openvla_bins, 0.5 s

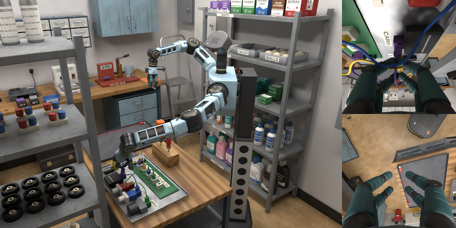R -132 -204 1942, -6 92 38, 31 38 -87, 26, tips 18 -21 131, 19 21 131, -19 21 131, -19 -21 131. L -256 250 1403, -30 56 77, -84 23 -49, 0, tips 18 4 131, 19 -12 131, -19 -6 131, -19 6 131. Base. Camera 884, -2 -91 -40

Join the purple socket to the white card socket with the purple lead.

128 128 128 128 128 128 58 128 128 128 128 128 128 128 128 128 128 128 128 125 129 127 128 128 128 0 128 128 128 128 128 128 128 128 128 128 128 128 128 128 128
